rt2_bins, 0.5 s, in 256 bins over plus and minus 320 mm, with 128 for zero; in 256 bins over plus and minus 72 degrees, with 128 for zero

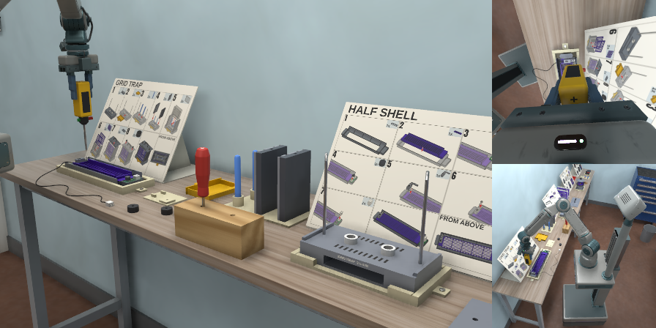R 552 5 236, 0 0 -100, 97 -26 0, 42. Base. Camera -664 -1145 442, 87 42 -26, 43 -90 -1

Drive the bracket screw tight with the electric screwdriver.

0 128 128 126 128 128 128 182 128 128 128
